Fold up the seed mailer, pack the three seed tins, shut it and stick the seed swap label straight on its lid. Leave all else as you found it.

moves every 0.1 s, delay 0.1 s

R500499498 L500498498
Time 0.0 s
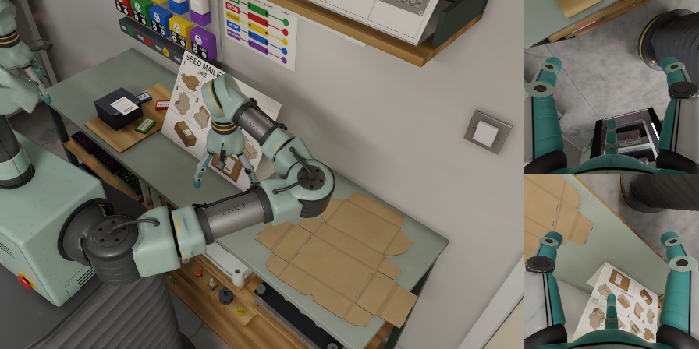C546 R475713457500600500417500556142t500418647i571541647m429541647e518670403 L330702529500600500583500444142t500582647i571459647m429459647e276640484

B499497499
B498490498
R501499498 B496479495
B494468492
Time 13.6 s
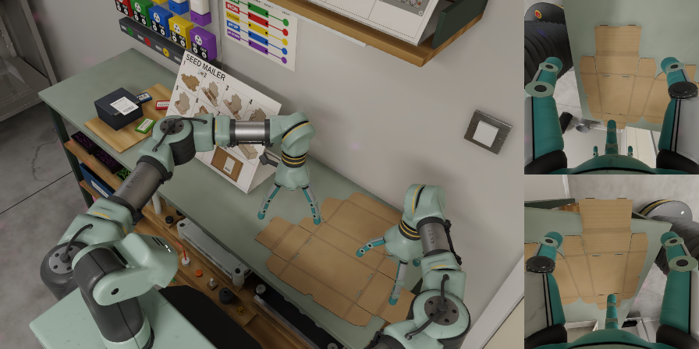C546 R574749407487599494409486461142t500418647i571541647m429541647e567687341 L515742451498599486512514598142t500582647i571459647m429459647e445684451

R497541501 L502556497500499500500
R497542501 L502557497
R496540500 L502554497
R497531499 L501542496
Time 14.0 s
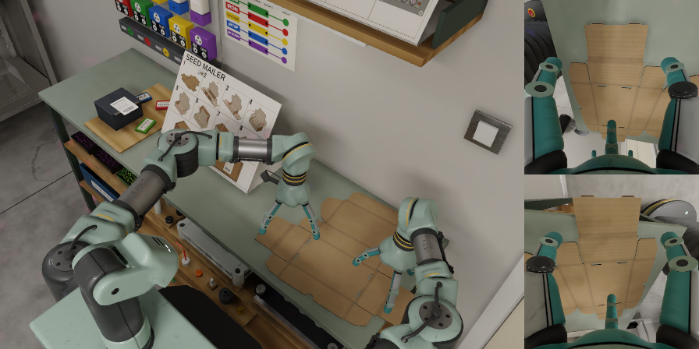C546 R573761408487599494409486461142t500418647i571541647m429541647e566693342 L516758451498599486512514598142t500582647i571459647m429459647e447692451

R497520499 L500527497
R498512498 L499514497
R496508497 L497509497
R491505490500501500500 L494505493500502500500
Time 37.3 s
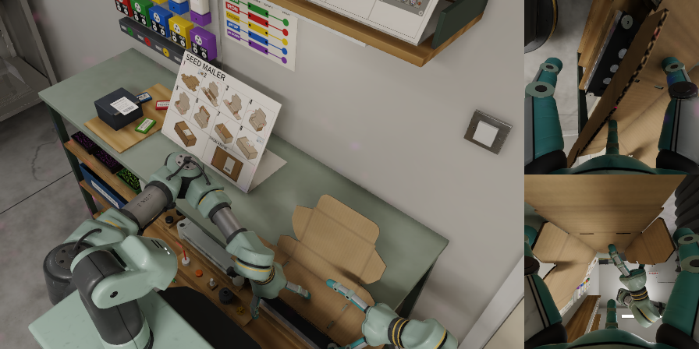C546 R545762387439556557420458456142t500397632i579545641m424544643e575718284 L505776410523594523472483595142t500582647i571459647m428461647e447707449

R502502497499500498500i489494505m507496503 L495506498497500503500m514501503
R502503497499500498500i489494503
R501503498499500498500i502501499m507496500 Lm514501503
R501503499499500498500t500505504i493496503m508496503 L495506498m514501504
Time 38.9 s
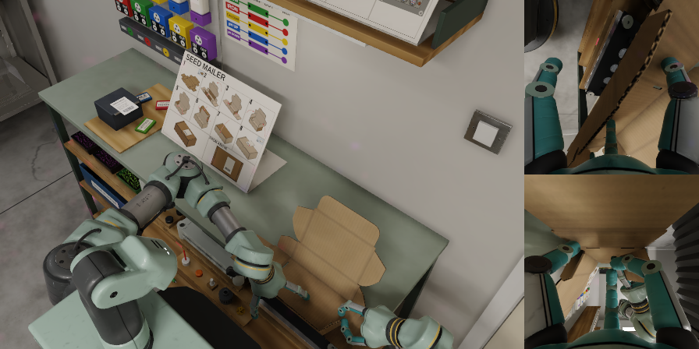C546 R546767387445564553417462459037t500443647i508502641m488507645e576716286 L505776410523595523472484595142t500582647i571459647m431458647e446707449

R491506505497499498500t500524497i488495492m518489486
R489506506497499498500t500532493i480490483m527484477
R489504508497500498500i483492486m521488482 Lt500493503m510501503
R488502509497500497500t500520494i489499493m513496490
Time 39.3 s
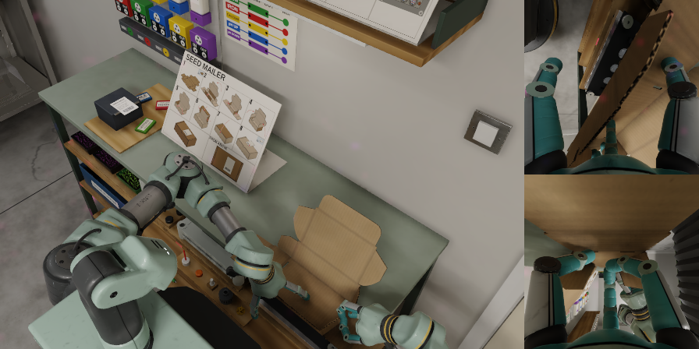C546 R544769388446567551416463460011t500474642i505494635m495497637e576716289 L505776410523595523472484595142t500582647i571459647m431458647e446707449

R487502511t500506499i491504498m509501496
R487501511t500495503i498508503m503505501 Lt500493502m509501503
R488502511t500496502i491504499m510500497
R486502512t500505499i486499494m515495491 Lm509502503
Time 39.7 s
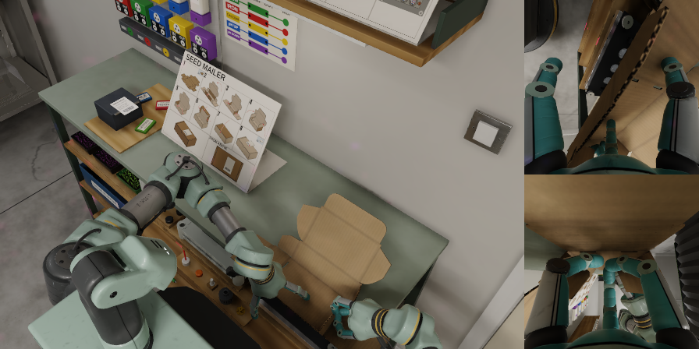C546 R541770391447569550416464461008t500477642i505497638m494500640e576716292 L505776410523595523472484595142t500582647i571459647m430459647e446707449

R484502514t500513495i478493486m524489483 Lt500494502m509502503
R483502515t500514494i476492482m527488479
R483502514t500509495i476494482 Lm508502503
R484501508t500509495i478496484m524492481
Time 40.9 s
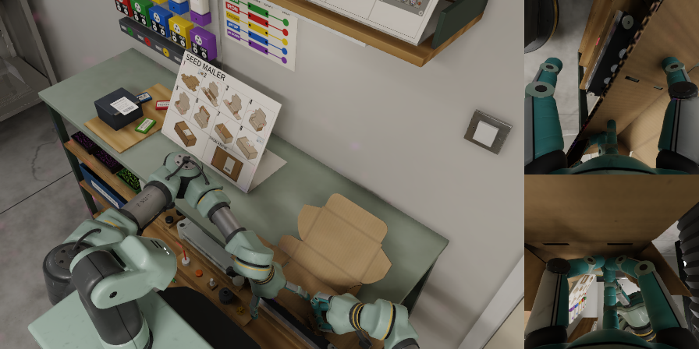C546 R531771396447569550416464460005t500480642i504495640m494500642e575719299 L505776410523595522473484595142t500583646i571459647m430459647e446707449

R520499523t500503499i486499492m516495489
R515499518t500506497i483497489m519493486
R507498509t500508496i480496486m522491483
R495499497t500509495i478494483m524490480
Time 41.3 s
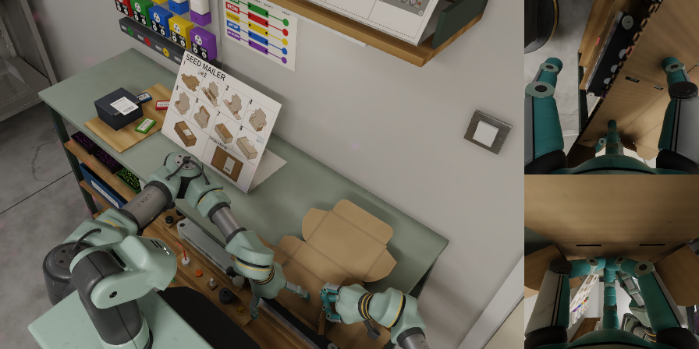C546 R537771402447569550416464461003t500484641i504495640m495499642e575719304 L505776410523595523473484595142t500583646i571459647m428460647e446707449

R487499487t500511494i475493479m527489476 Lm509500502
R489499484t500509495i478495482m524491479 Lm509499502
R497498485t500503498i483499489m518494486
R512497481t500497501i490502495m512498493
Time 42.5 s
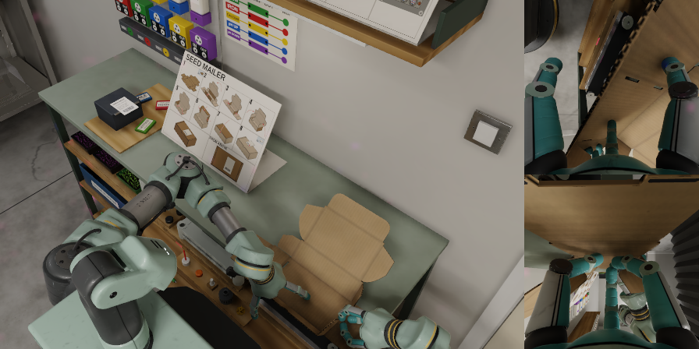C546 R547770385446567551416463460014t500479647i511505645m490506645e576717287 L505776410523595523473484595142t500583646i571459647m429459647e446707449

Rt500513492i481490488m518489488
R500494499497502498500t500494500i509506501m491505501 L496498498m509498502
R502485496492506494500t500483502i521513503m478513503 L494484496
R504476494487509490500t500473504i528518504m472518504 L492469495496502501500
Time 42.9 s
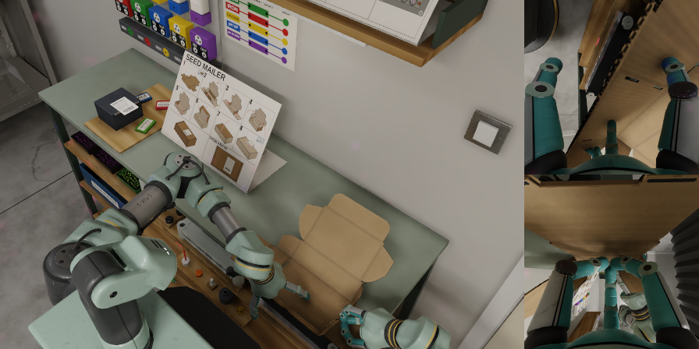C546 R547769385448569551415463462022t500478645i515509645m485508645e576715286 L504776410522595522473484595142t500580647i571459647m431458647e446706449

R504471491484512488500t500473501i527516501m473516501e510462506 L491457496494504497500
R503469491483513487500t500474500i526515500m475515500 L487453501491508492500t500503499m496501499
R502469492483513487500t500474500i525514500m475515500 L481456509488510488500t500505498m493502498
R496471495483513487500t500474500i525514500m475514500 L475463518486512486500m493501498
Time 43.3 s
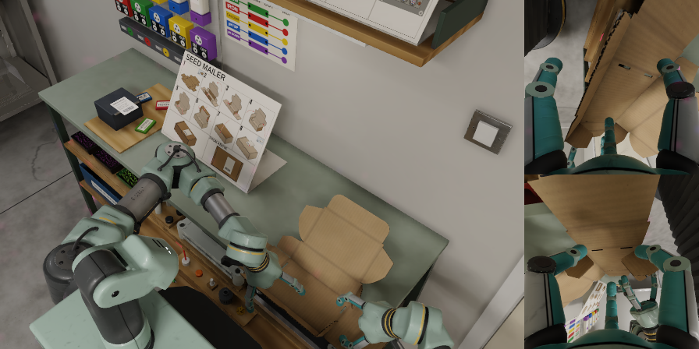C546 R549761383462581544408469478086t500448647i544525647m456525647e579706287 L502764409527595515477491597142t500579648i571459647m435458648e442701452

R488475499483513487500t500476500i523513499m477513500 L470472526485513484500
R479483502483513487500t500485500m485509499 L466479530484514484500e394504507
R473491506483513487500t500492500 L465483533484514484500m499500500
R471497508483513487500t500495499 L464484534485513484500
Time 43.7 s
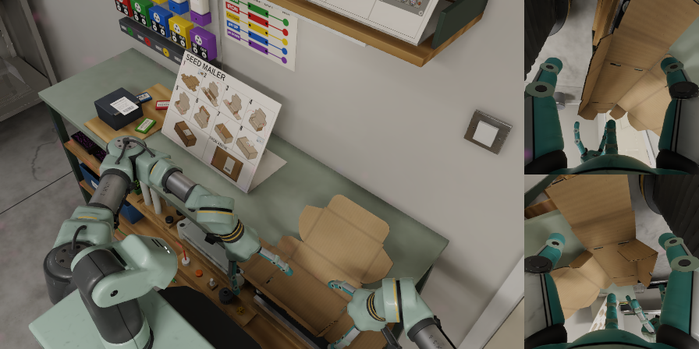C546 R545754382481593530402481498142t500420647i570540646m430540647e580694299 L492754417544589491494513599142t500582647i571459647m429459646e405701457

R470501509483513487500t500498499 L465485534485513483500
R470503509483513487500 L471488535485513483500
R469504509483513488500m499500500 L481495536485513483500
R475504508486511490500 L499503532485513483500
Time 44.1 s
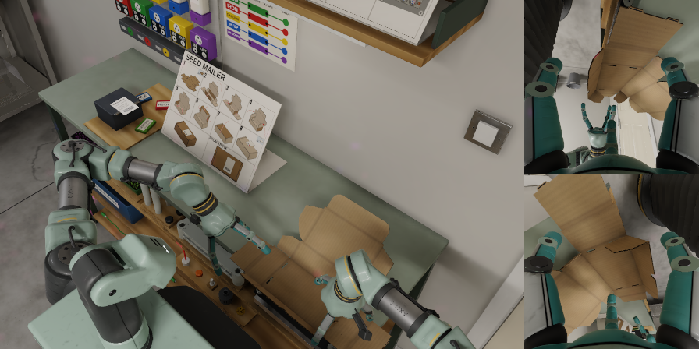C546 R537755384496599516401494513142t500418646i571541646m430541646e578690314 L483751427555579473509527596142t500582646i571459647m429459647e383701453

R484502505491507493500 L517513523485513483500
L531520513485513483500
L539524505485513483500
L535520501487511486500
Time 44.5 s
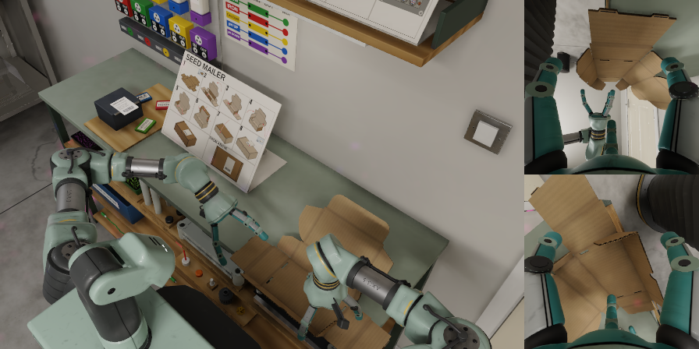C546 R532756386505600505402504521142t500418646i571541646m429541646e573687329 L490755434563559450531540586142t500582646i571459647m429459647e384709452

L523513499492507490500
hold
hold
hold
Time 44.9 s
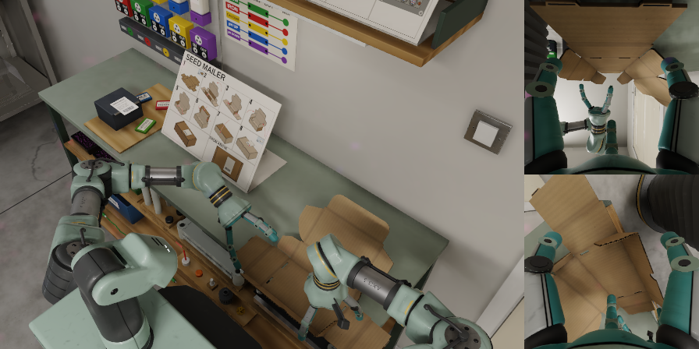C546 R532756386505600505402503521142t500418646i571541646m429541646e573687329 L496759434564550442540543581142t500582646i571459647m429459647e390716451

hold
R500507499 L500498499
R501520499
R500533498
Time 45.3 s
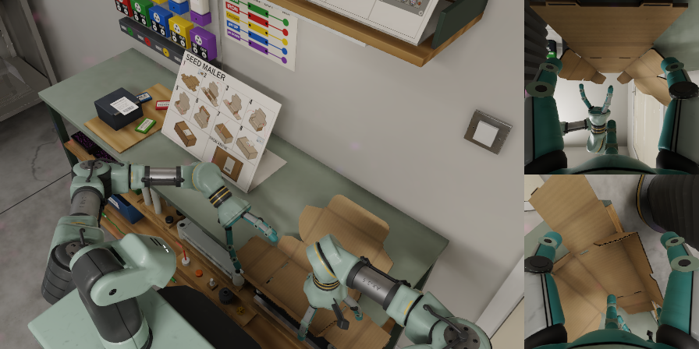C546 R532758386505600505402503521142t500418646i571541646m429541646e573688330 L496759434565550442540543581142t500582646i571459647m429459647e390716451

R500541498
R500541498
R500538499
R500529499
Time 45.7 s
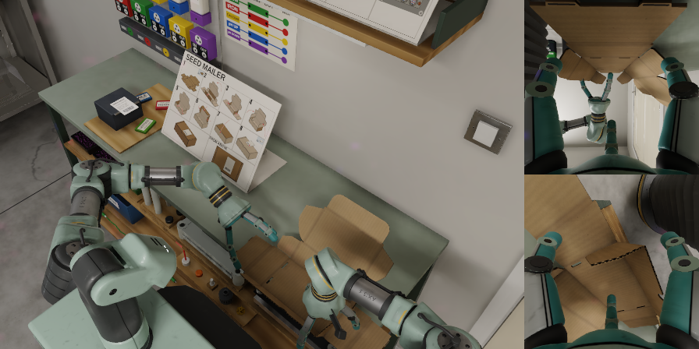C546 R532771386505600505402503521142t500418646i571541646m429541646e572697330 L495759434565550442540543581142t500582646i571459647m429459647e390716451

R499518498
R500508498t500500501
Rt500501501
Rm502501501
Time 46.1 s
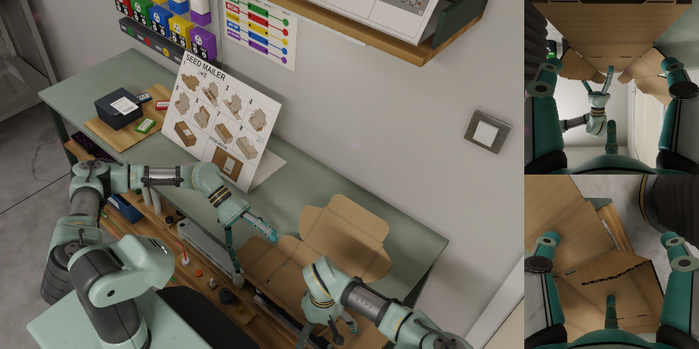C546 R532774386506600507402504521142t500416646i571541646m427540646e572700330 L495758434565550442540543581142t500582646i571459647m429459647e390716451

Rt500502501
Rt500503501m503501501
hold
Rm503500501 L501499499
L502500500500500501500
hold
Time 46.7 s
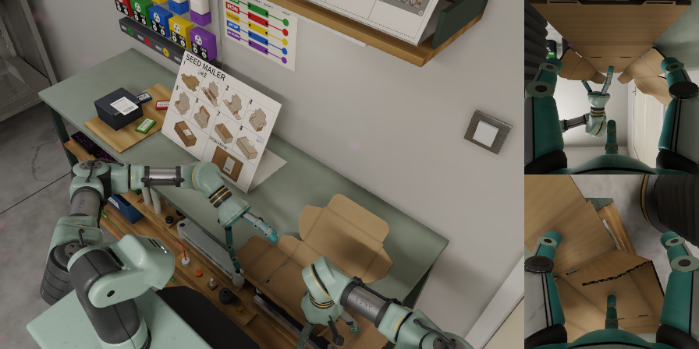C546 R532774386506600508402505521142t500417646i571541646m428542646e572700330 L495759434565550442540543581142t500582646i571459647m429459647e390716451

Rm503499502
Rm504499502 L501499499
Rt500503502
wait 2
Rt500504501m504499502 Lt500505498i504498498m496498498
Lt500514492i513493492m488493492
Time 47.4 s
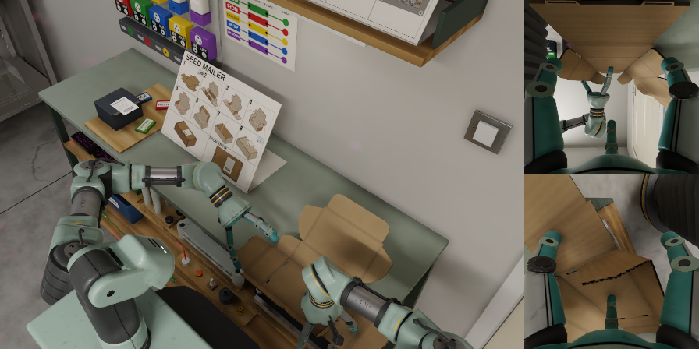C546 R532774386506599508402505521142t500417647i571541646m428542646e572700330 L496759434564550442539544581142t500582646i571459647m429459647e391716452

Lt500523485i520489486m480489486
Rm505498502 Lt500522483i520488484m480489484
Li514492488m486492488
Lt500505494
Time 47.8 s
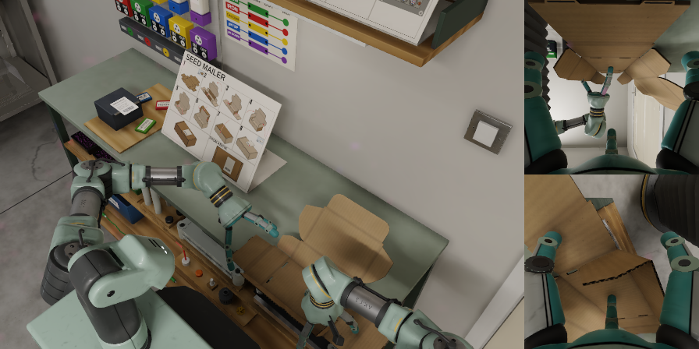C546 R532774386506599508402504521142t500418646i571541646m428542646e572700330 L496759434564550442539544581142t500604633i588449635m412449635e391716452

hold
R500507497497500502500
Rm505497502 L501500499
Rt500505502 L506503495
L511508490501501501500
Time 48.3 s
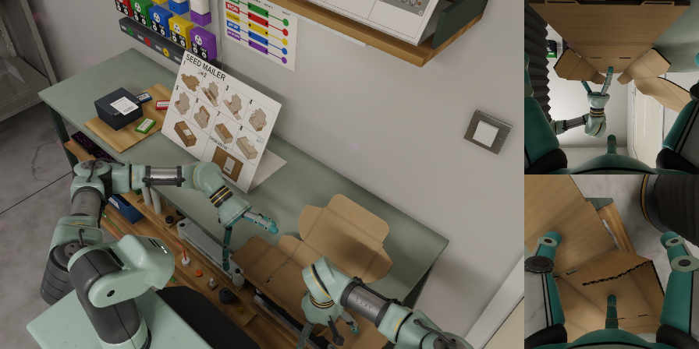C546 R532774386506600508402504521142t500417646i571541646m428542646e572700329 L496759434564550442539544581142t500608627i595445629m406446630e391716452

L515511486502501502500
Rm506497502 L518512484t500497503i497502502m502501502
L522509482502501502500t500495504i494503505m506503505
L525506479t500497503i497502502m503502502
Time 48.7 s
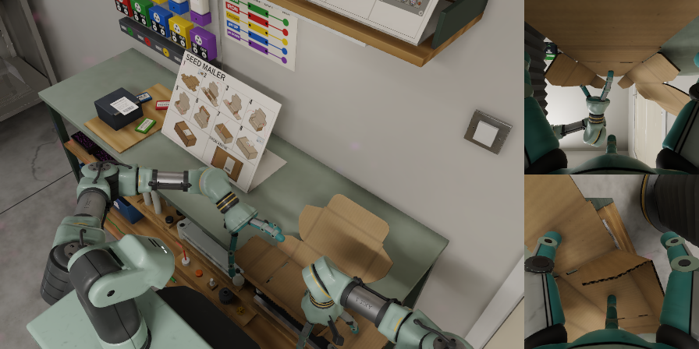C546 R532774386506600508402505521142t500417646i571541646m428542646e572700330 L500763431563552442539543581142t500607629i593447631m407446630e395718452

Rm506496503 L520502483t500494505i495503503m504502502
Rt500506502 L511501489502500502500t500491507i493504505m506504504
L503500496t500497503i501499500m510506508
L500500498502500501500t500500499m510506508
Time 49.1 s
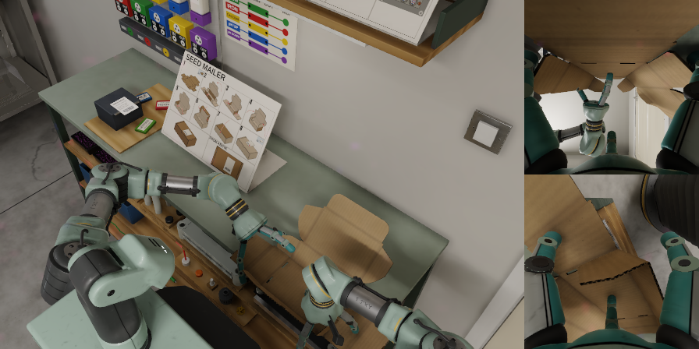C546 R532774387506600508402504521142t500417646i571541646m428542646e572700329 L505764427562555443538542582142t500602633i589449634m415451637e400719452

Rm506496503 L499500498501501501500t500495503i492504505m507504504
Rt500506503 L497500500501501501500i489506507
Rm507496504 L497500501501501502500
Rt500506503 L497500500t500494504m502501501
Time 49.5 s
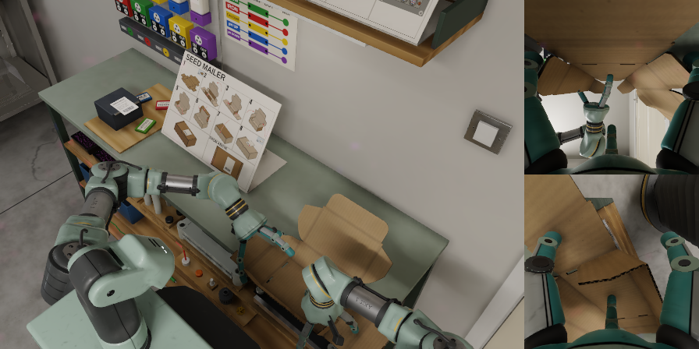C546 R532774386506600508402505521142t500418647i571541646m428542646e572700330 L505764427561556444538541583142t500599635i583452638m422455641e400718453

R500507497t500506502 L497500501501500501500t500495503
Rt500506502 L497500501501500501500t500496503m503501502
Rm507495503 L497500501501500501500t500497502i496502502m502501501
Rt500506502 L497500501501500501500t500497502m502501501
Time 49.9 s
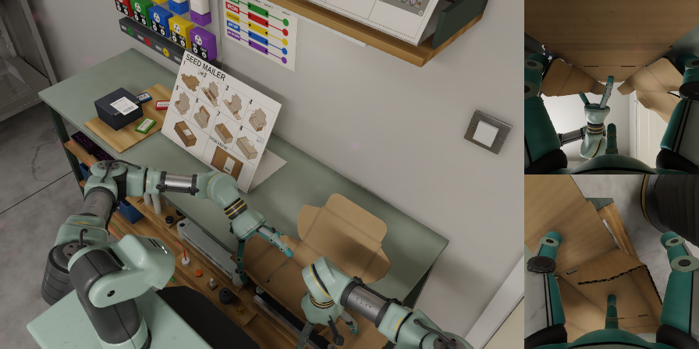C546 R532774386506599508402505521142t500418647i571541646m429542647e572700330 L504765427560557444538541583142t500594638i581453639m424456642e400718453

L498500501501500501500t500497502i496502503m502502502
L499500500501500502500t500497502i496502502m503502502
L499500500501500502500t500492505i491505506m508505505
L500500499501500502500t500491505i490506506m510505505
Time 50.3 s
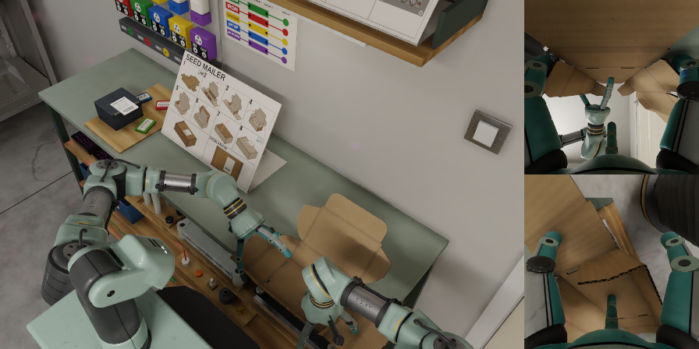C546 R532774386506599508402504521142t500418647i571541646m429541647e572700330 L503765428559559445537540583142t500590641i576456642m428459645e400717453

Rm508495502 L500498498501500502500t500490505i490506506m510506505
Rt500507502 L502496497t500487506i487508506m513507505
L504494495501500501500t500488505i488507505m512507504
L506493494501500501500t500489504i488506504m511507502
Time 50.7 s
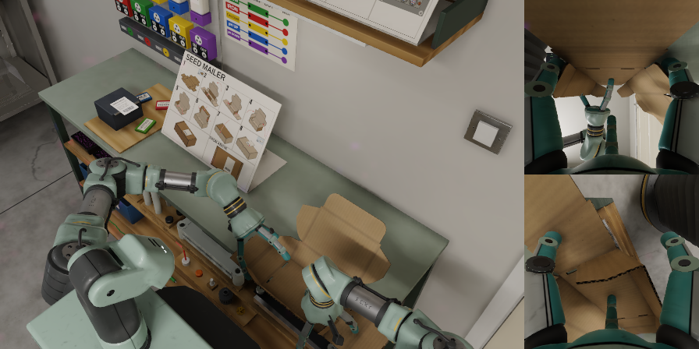C546 R532774387506600508402505521142t500417646i571541646m429542646e572700330 L503765428558561446536540584129t500577648i564464649m442467651e400716453

L508493491502500502500t500489503i487506503m511506500
L510493490502500502500t500490502i487506502m510506499
Rm508494504 L513493488502500502500t500490501i485506502m509505499
L515494486t500488500i485506500m509505498
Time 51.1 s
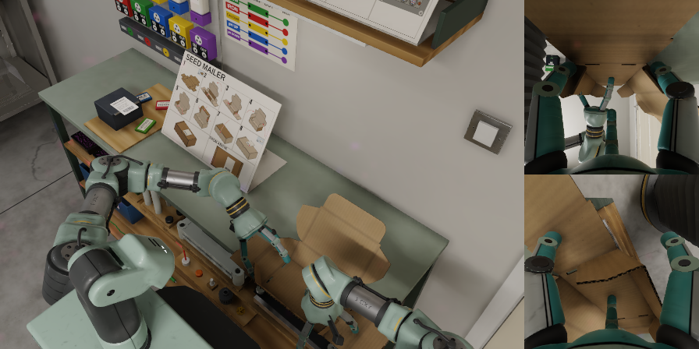C546 R532774387506600508402505521142t500417646i571541646m429542646e572700330 L504763426557563447535539585107t500568650i555470651m454473651e401714454

L516495485t500487499i485505498m510506497
Rt500508502m508494504 L516497484t500491498i490503497m505503497
L516499485t500487497i488505496m507504496
L515501485499501499500t500483496i487507495m510506495
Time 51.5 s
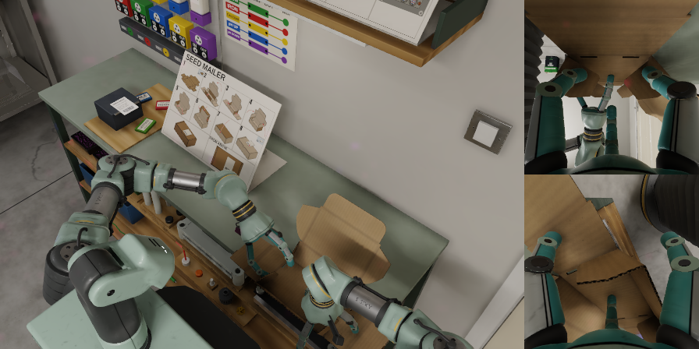C546 R532774387506600508402504521142t500418646i571541646m428542646e572700329 L509762422556564448535539585077t500553648i540478648m465480647e407714454

Rt500508503m509493504 L511503488t500482496i485508495m513507495
L508504492500500500500t500481496i483509495m515509495
L505505495t500484497i485508496m514508496
L503505496502500501500t500486498i487507497m513507497
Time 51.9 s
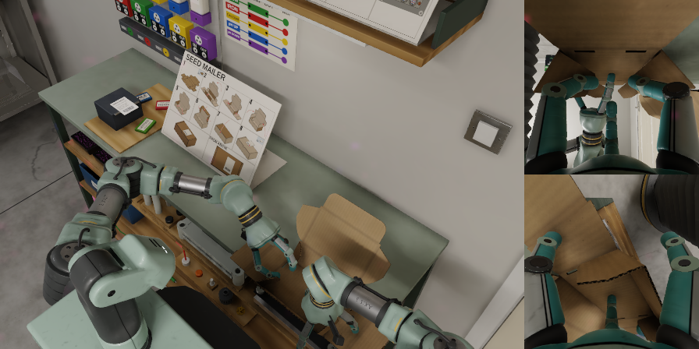C546 R532774386506600508402504521142t500418646i571541646m428542646e572700330 L512764419556564447536539585034t500530643i521488642m481489641e410716454

Rt500508503 L503506496t500488498i489506497m512507497
L503506496502500502500t500490498i490505497m511506497
Rm509493505 L503506496t500490498i490505497m510506497
L503506496t500491498i491505497m509505497
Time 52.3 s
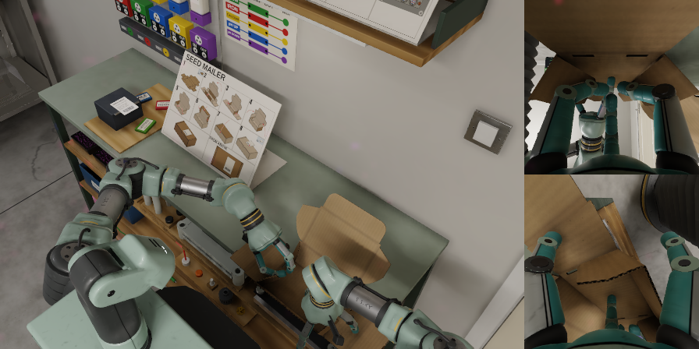C546 R532774386506600508402505521142t500418646i571541646m428542646e572700330 L513766418556565448535538585008t500517641i510495639m493496638e411716454

Rt500508503 L503506496501500501500t500493499i493504498m507504498
Rm510492504 L503506496501500502500t500497501i496501500m504502500e507499500
L503506496502500502500t500497501i494502499m505502499e508496501
L503505496t500495500i492503498m507503498e508498500
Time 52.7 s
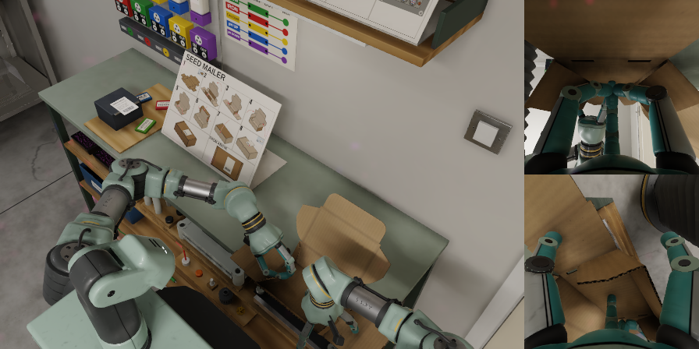C546 R532774386506599508402504521142t500418646i571541646m429541647e572700329 L514768417554567449534538586000t500511642i508497641m495498640e413716454

L503506496502500501500t500494499
L503506496t500496499i494502498m505502498
Rt500509503 L503506496502500502500t500497499i496501499m503501499
L503506496t500499500i498500500m501500500
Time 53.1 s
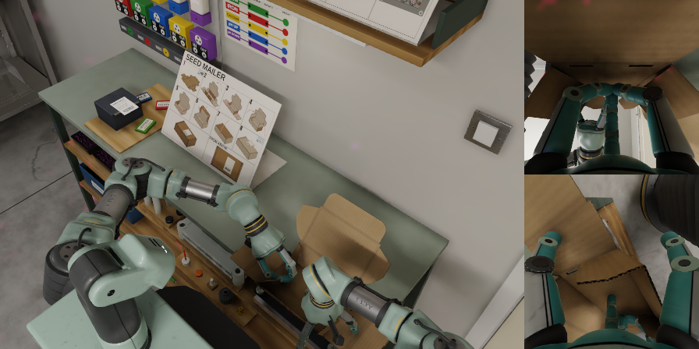C546 R532774387506599508402504521142t500418646i571541646m429541647e572700329 L515770416554568450534537587000t500510643i507497642m495498642e415716454

L502506497503500503500t500501501i500499501m499499502
R499505497t500505502i504502499m506495502 L502507498503500503500i501498501m498498502
R498494496t500493495i511506493m497500496 Lt500502501i501498501m497498502
R497482495t500482487i517510487m487506489e503486499 Li501498501
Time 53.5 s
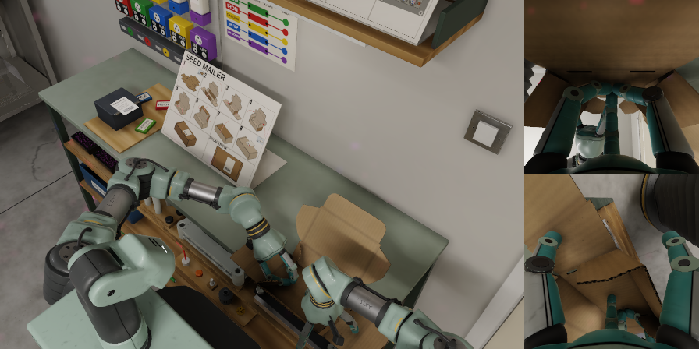C546 R532774386506600508402504521142t500417646i573542646m428541646e572700330 L515772416552571452533535588001t500510644i508496644m493496644e416716454

R497469493500499503500t500473479i521512484m477513483e505480494 L500503498
R498460493505497505500t500480485m478513485e509478483
R501459489510494508500m487509490 Li502499501m499499500
R506461485514491511500m496504496 Lt500505503i503499502m498499501
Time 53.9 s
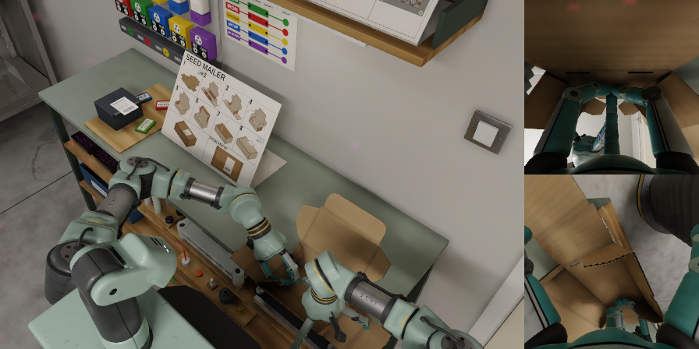C546 R531764385501599511402499519142t500392628i595554629m405554629e575693325 L515772416552571452533535588002t500508643i508495644m492495645e417715454

R513467480516490512500t500499499 L499502497500500501500i504499502
R519473476517489513500 Lt500506503i504498502m498499501
R524480472518490513500
R527484471518489513500
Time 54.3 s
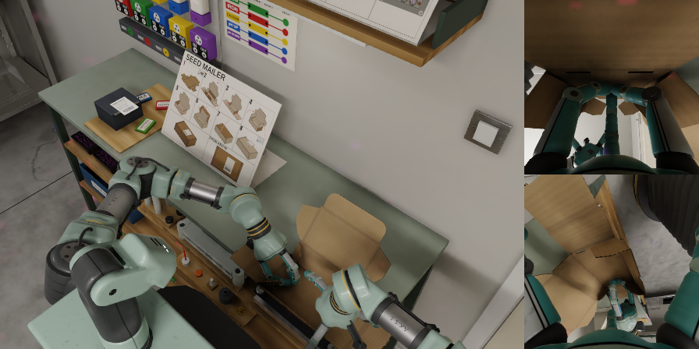C546 R536754378486595527402484506142t500391627i595555629m405555629e580694302 L515772416551572453533535588004t500509643i508495644m490494645e417715454

R528487470518489513500 Li504498502
R529489471518489513500 Lm499499500
R530491472518490513500
R530493476518490513500
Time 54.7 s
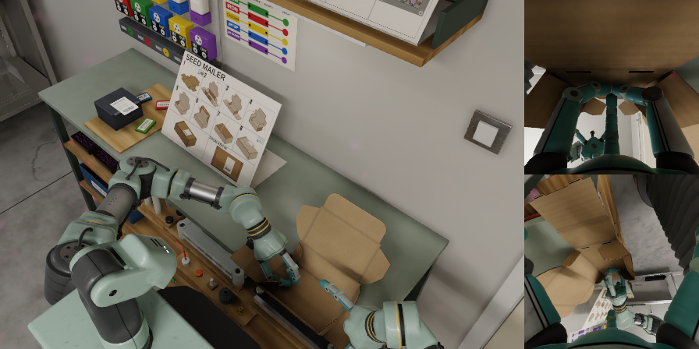C546 R543751371471586541405472491142t500391627i595555629m405555629e580696282 L515772416551572453533535588005t500509643i508495644m489494646e417715454

R528500489518490513500 Lt500504503i503499502m501501500
R523509505518489513500 Lt500503502i502499501m502501499
R515516521518489513500 Li501500501
R508520530518489512500 Lt500504502i502499501
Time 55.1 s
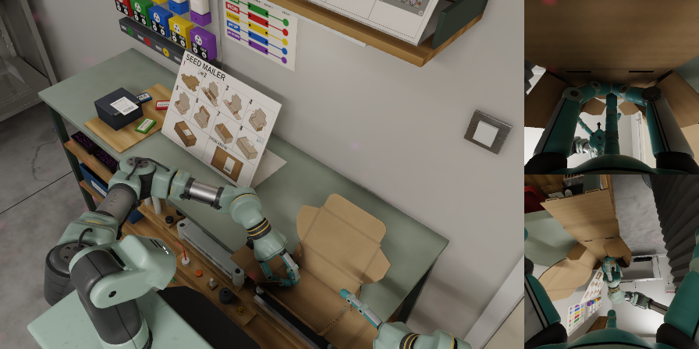C546 R552752369452570553412461472142t500391627i595555629m405555629e576702268 L515772416551572453533535588004t500509643i508495644m490494645e417715454

R502522533518490512500 Li503499501m500500501
R500521532518491511500 Lt500505503m499500501
R499515524513494509500 Li504499502
R499507513508496505500 Lt500506503m499499500
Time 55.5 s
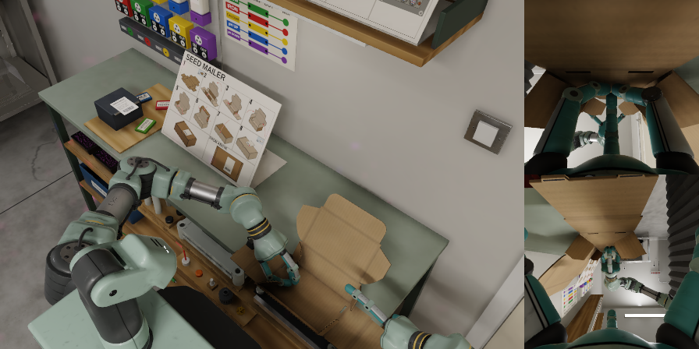C546 R553758379438552559421457456142t500391627i595555629m405555629e576713277 L515772416551572453533535588004t500508643i508494644m490494646e417715454

hold
hold
Li504498502
R499499500
R495500504 Lm499500501
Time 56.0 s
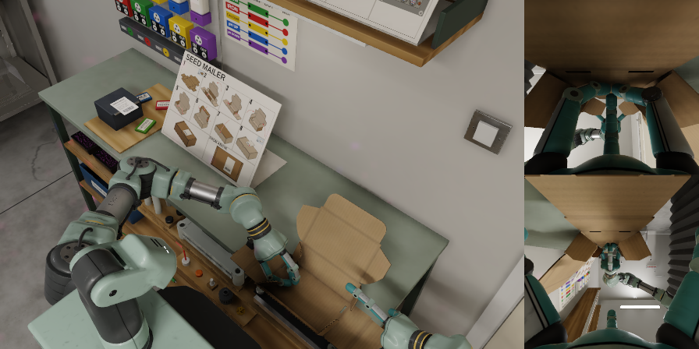C546 R553759380436549559423457453142t500391627i595555629m405555629e576714278 L515772416551572453533535588005t500509644i508495644m489493646e417715454

R488502511501500501500
R481504518502500502500
R477505523503500503500
R476505524503500503500
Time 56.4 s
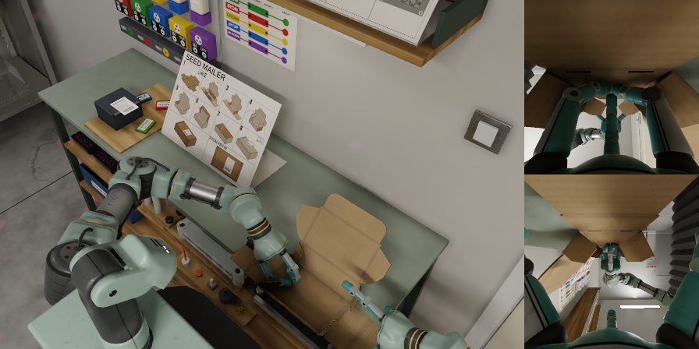C546 R549760384436548560424456453142t500391627i595555629m405555629e575717282 L515772416551572453533535588006t500509643i508495644m488493647e417715454

R476505524503500503500e498512523
R477504523
R478502521
R479500519
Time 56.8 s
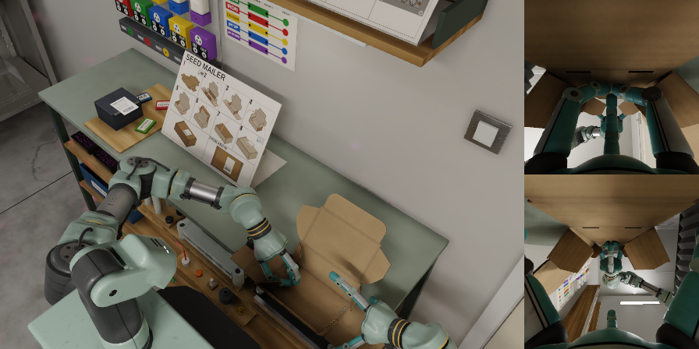C546 R542761392434544561425455451142t500391627i595555629m405555629e575720288 L515772416551572453533535588006t500509643i508495644m488493647e417715454

R479499518
R484498514t500509508i492495506m508495506
R490498508t500512510i488494508m511493508
R497496501t500511509i489494508m511493508
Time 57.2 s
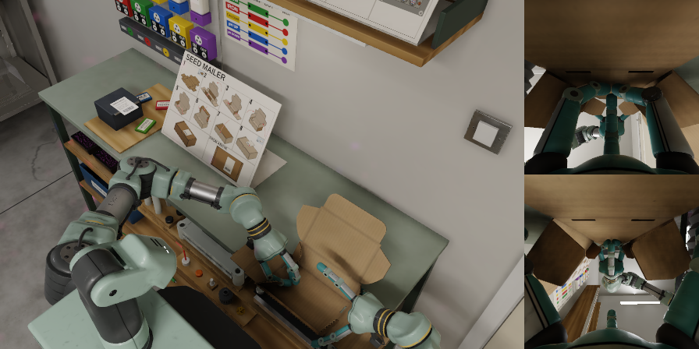C546 R536762398434544561425455451142t500396631i591552632m409553632e574721293 L515772416551572453533535588006t500509643i508494644m488493647e417715454

R500495497t500500499i502501498m509495507
R500494497501499501500t500498498m511494508
R501494497i504503497m510494508
R502495496m510494506
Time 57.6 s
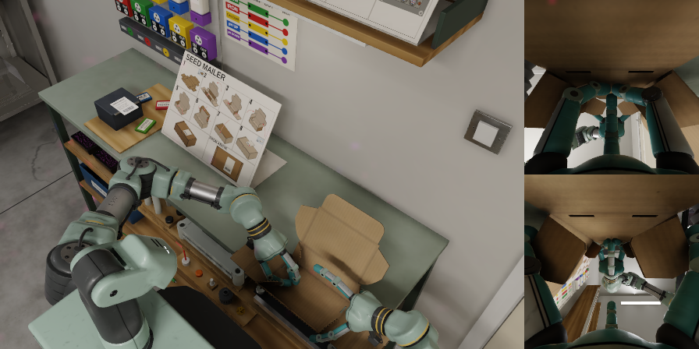C546 R536760397434544561425455451142t500398632i590551633m422545642e575721292 L515772416551572453533535588006t500509643i508494644m488493647e417715454

R502495496m510494504
R502495496m511494502
R502495496m511494500
R502495496m510494500
